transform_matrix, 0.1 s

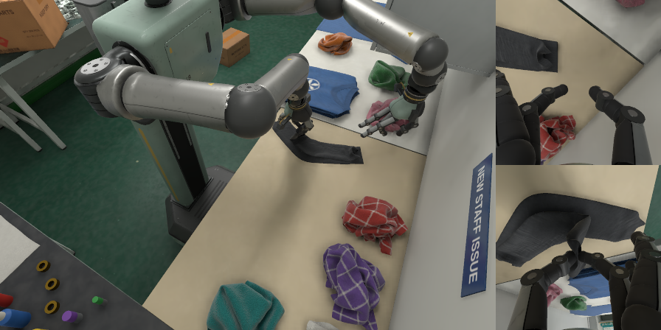R 414 173 880, 5 32 -95, -97 26 3, 0, tips 0 -11 143, 23 78 145, 0 6 144, -23 78 145. L 708 241 924, -1 0 -100, 89 46 0, 29, tips 0 24 145, 23 -100 132, 0 -23 147, -23 -102 129. Base. Camera 608 -506 1592, -32 49 -81, 87 49 -4
right matrix: -0.255 -0.966 0.051 0.414 -0.913 0.258 0.317 0.173 -0.319 0.035 -0.947 0.880; gripper: 0.000; thumb: 0.000 -0.011 0.143; index: 0.023 0.078 0.145; middle: 0.000 0.006 0.144; ring: -0.023 0.078 0.145
left matrix: -0.457 0.889 -0.007 0.708 0.889 0.457 0.004 0.241 0.007 -0.004 -1.000 0.924; gripper: 0.029; thumb: 0.000 0.024 0.145; index: 0.023 -0.100 0.132; middle: 0.000 -0.023 0.147; ring: -0.023 -0.102 0.129
base: 0.000 0.000 0.000

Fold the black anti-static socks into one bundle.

right matrix: -0.218 -0.976 0.027 0.432 -0.920 0.215 0.326 0.169 -0.324 0.046 -0.945 0.878; thumb: 0.000 0.010 0.132; middle: 0.000 -0.021 0.128
left gripper: 0.030; thumb: 0.000 0.025 0.145; index: 0.023 -0.103 0.128; ring: -0.023 -0.103 0.130
